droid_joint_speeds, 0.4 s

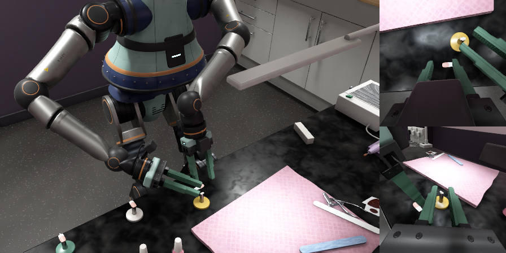R joints 48 61 -83 93 -140 -14 24, 541 -198 59, 71 66 -26, 68 -73 0, 23. L joints 86 -22 -115 49 -97 65 -102, 502 -142 34, 33 0 -94, 0 -100 0, 42. Torso joints 292. Camera 1106 -625 793, -65 47 -60, 57 82 1

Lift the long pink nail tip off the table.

[0.00, 0.00, 0.00, 0.00, 0.00, 0.00, 0.00, 0.71, -0.09, -0.05, 0.05, -0.03, -0.24, 0.04, 0.10, 0.47, 0.000]
